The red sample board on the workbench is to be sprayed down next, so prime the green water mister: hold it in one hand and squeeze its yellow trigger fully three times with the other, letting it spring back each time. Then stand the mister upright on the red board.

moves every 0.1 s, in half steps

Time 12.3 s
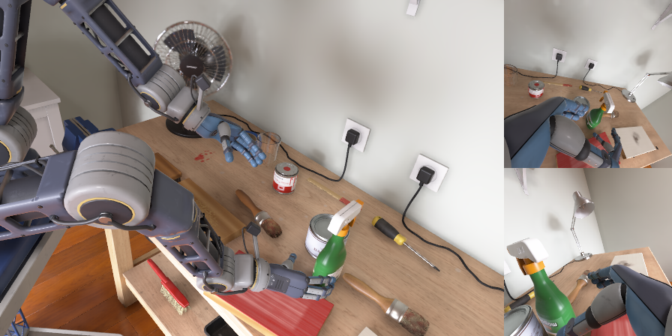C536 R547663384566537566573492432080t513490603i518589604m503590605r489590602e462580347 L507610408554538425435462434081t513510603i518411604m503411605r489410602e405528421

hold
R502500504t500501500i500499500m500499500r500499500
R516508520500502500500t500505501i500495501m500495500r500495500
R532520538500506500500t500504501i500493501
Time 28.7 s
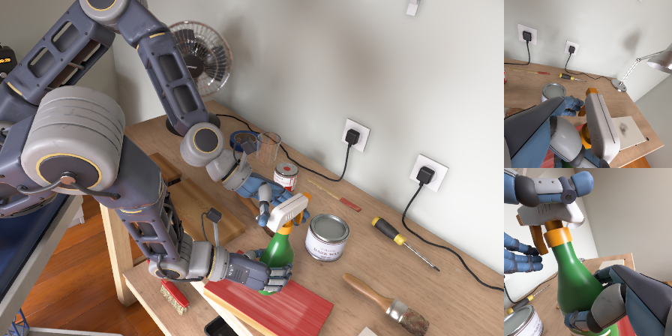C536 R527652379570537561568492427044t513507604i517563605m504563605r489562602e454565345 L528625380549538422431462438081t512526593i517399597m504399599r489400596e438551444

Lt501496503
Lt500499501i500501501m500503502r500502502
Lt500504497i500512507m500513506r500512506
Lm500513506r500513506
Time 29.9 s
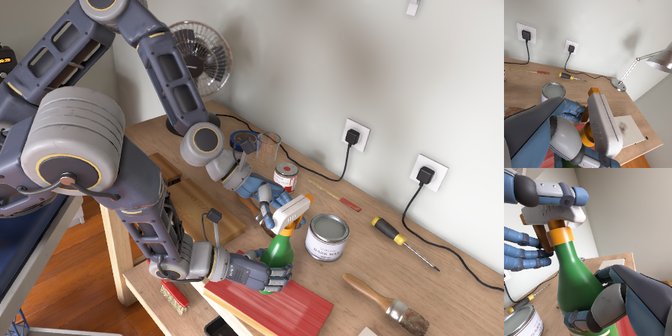C536 R527653379569537562569493428044t514507604i517564605m504563605r489562602e454565345 L528625380548538421431461439078t515512601i517421607m503421606r490416602e438551444

Lt498465502i500525499m501511498r500506500
Lt497462501i500531496m501519496r500509500
Lt497454499i500531493r500512500
Lm500519497
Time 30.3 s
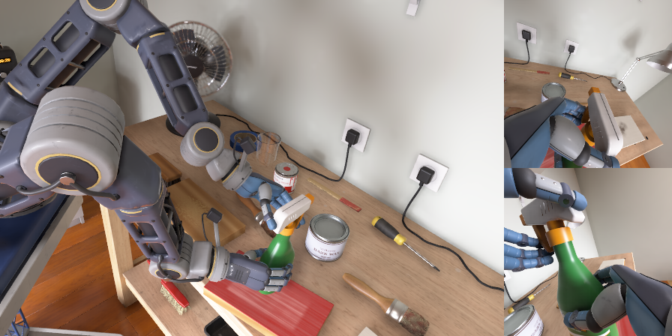C536 R527653379569537562569493428044t514507604i517564605m504563605r489562602e454565345 L528625380548538421431461439071t514508603i518425606m504425605r490426602e438551444

Lt498460500i500525497m500517497r500505500
Lt499482502i500513500m500508499r500498500
Rt501547484m499486496 L502500502t501501500i500500501m501500500r500494500
Lt500503500i500498501m500498500r500492500
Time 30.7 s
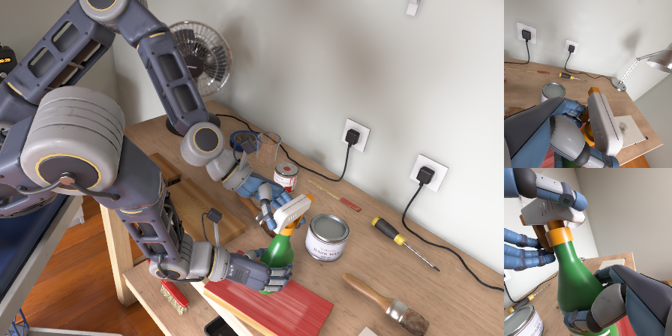C536 R527653379569537562569493428044t514507604i517564605m504563605r489562602e454565345 L528626380548538421431461439073t515508603i518422606m503424605r490428602e438551444

Lt499505499i500498501m500496500r500492500
L498498500t499506498i499491498m500486498r500481498
Lt500510493i499478489m500478492r500480495
L486490514t500513490i499479487m499479490r500484495
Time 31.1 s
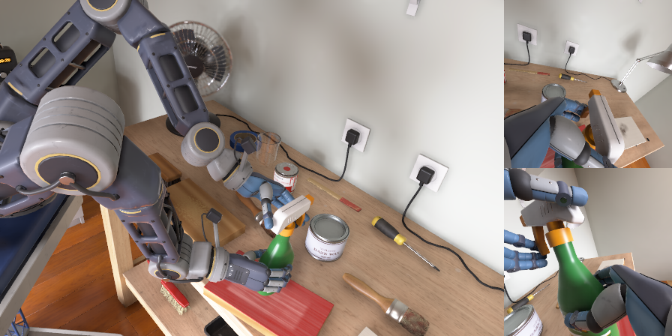C536 R527653379569538562568493427044t513507604i517564605m502563605r489562602e454565345 L529626380549538422431462439081t512520599i518408603m504407603r489410601e438551445

L472478538t501510490m499489493r500488494
L460466558t498502496i500498497m500499498
L454458568t497496503i500503501m500503501r500496498
R496512500500500498500 L454456566t500495505i500504503
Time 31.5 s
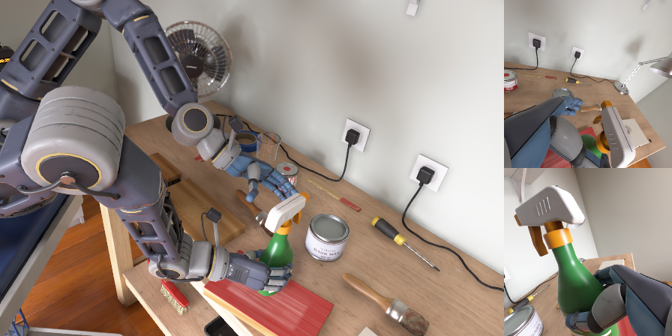C536 R527652379570537561568492427044t511507604i517563605m502563605r489563602e454565345 L523621389549538422431462438081t512528591i517396595m503396597r489399595e427545450

R494532500500500494500 L460460558
R494544498500500494500 L468468546
R494542498500500496500 L474472538t501498500
R494532498 L482482524t500499500
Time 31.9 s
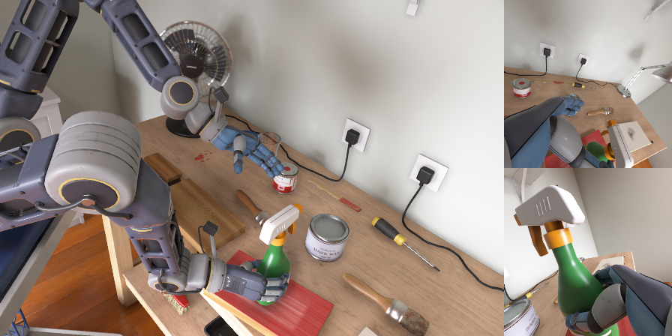C536 R526661379571535561568490428044t511507604i517563605m502563605r489563602e459574346 L515612402549539422431462438081t513523596i517399597m503398598r489398595e414540455

R496522498 L492492510t500499500
R498512498
R498502500
hold
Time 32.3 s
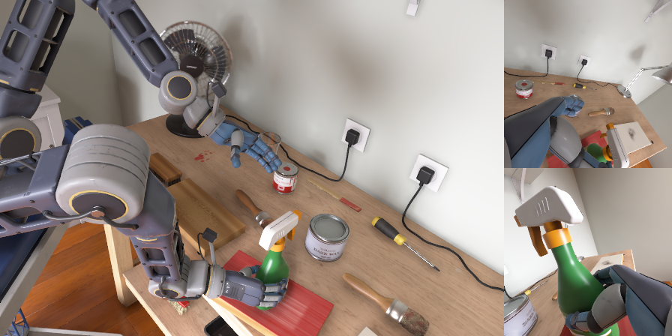C536 R526664379571535561568489427044t511507604i517563605m503563605r489563602e461577346 L514612403549538422431462438081t513522596i517399597m503398598r489398595e413539455

hold
R496502500t503533493i500482496m501490497r501495499
R496500498t500508500i500496500m500498500r500499500
Rt499498500i500501500m500501500r500502500
R494498498t499497500i500503500m499504500r500504500
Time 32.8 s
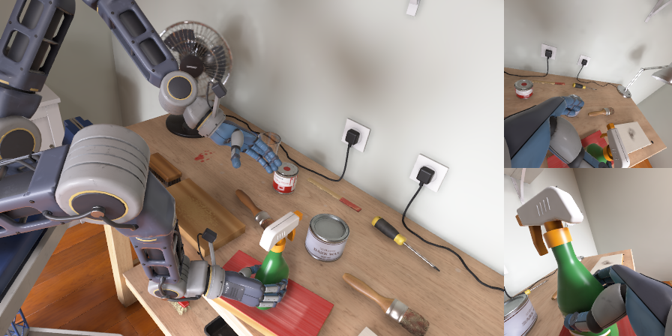C536 R526665378571535561568489427047t512505604i517565606m503564606r489564602e461577346 L514612403549538422431462438081t513522596i517399597m503398598r489398595e413539455

R494498498t499494499i500506500m500506500r500507500
R492496494t500486498i500519499m500519499r500517500
R484490486t501487499i500524497m501519499r500516500
R472484476t501492500i500514499m501514499r500513500
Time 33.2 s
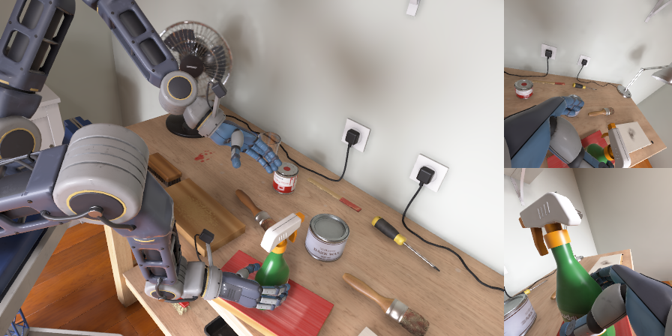C536 R524664377571535561568489427076t512493603i517583605m503581605r489579603e460576345 L514612403549538422431462438081t513522596i517399597m503398598r489398595e413539455

R458476466t501499501i500503500m501505500r500507500
R448470458
R446466454t500502501
R448466456
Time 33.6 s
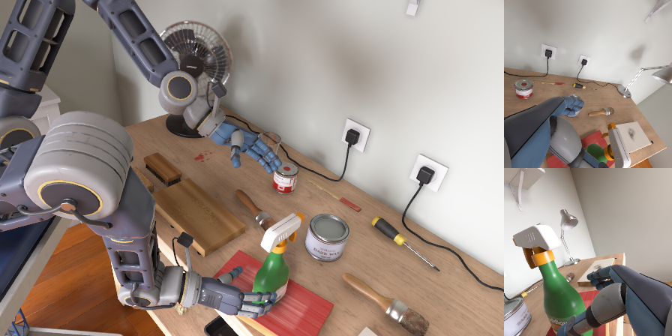C536 R516659370571535561568489427080t513492604i517586605m504586605r489585603e456569339 L514612403549538422431462438081t513522596i517399597m503398598r489398595e413539455

R454470462502500498500
R460472466i500499500
R466478472500500500500
R474482478
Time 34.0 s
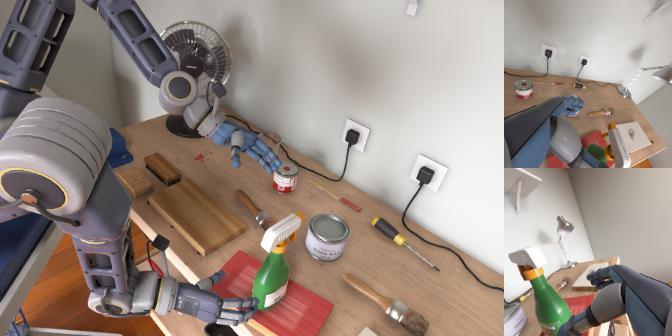C536 R506653361571534561568489427079t513493604i517585605m504586605r489585603e452563335 L514612403549538422431462438081t513522596i517399597m503398598r489398595e413539455

R484488488
hold
R498498500
hold
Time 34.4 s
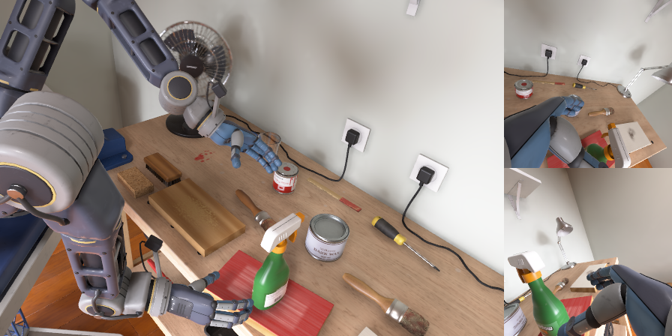C536 R504652360571534561568489427080t513493604i517585605m504586605r489585603e450562334 L514612403549538422431462438081t513522596i517399597m503398598r489398595e413539455

hold
hold
hold
hold
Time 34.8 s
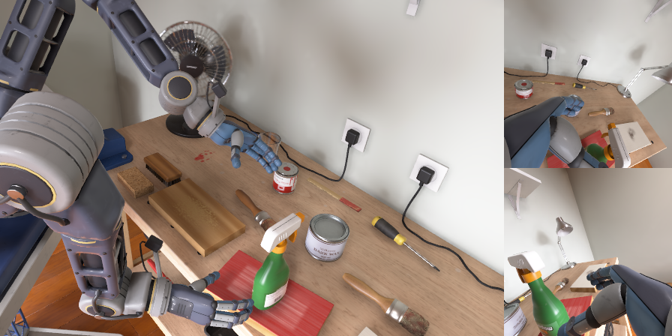C536 R504652360571534561568490427080t513493604i517585605m504586605r489585603e450562334 L514612403549538422431462438081t513522596i517399597m503398598r489398595e413539455

hold
hold
hold
hold
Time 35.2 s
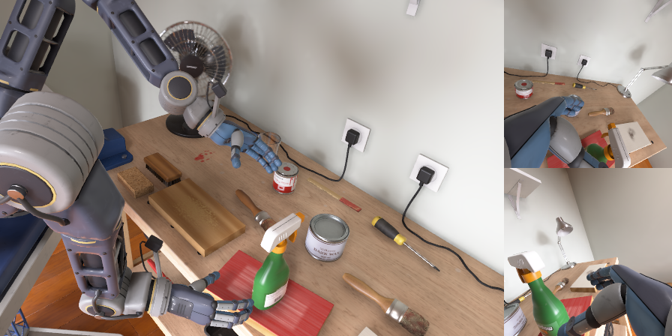C536 R504652360571534561568490427080t513493604i517585605m504586605r489585603e450562334 L514612403549538422431462438081t513522596i517399597m503398598r489398595e413539455

done
